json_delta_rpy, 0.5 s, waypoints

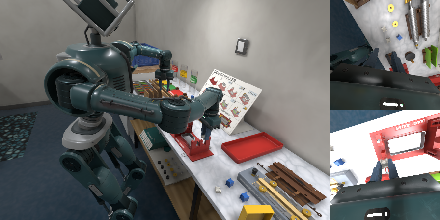R 504 -12 103, -2 0 -100, -50 87 1, 18. L 270 350 178, 1 0 -100, 99 -12 1, 36. Base. Camera 363 -700 597, -7 88 -48, 99 10 4

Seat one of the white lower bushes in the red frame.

{"right": {"position": {"x": -0.7, "y": -0.4, "z": -5.6}, "rotation": {"roll": -0.3, "pitch": 0.0, "yaw": -0.1}, "grip": 0.00}, "left": {"position": {"x": 0.8, "y": 0.1, "z": -0.3}, "rotation": {"roll": 0.0, "pitch": 0.1, "yaw": 0.0}}, "base": {"forward": -0.1, "left": 0.2, "turn_left": 0.0}}
